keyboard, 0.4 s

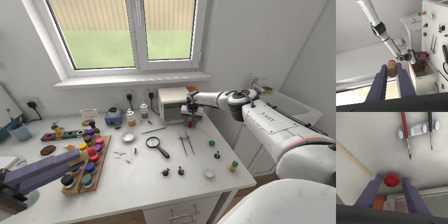R 155 559 670, 6 96 27, -98 0 22, 52. L -228 268 192, 82 0 57, -5 100 7, 22. Base. Head -35 34. Camera 580, 0 56 83, 100 0 0

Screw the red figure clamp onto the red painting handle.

R> x40 L> x22
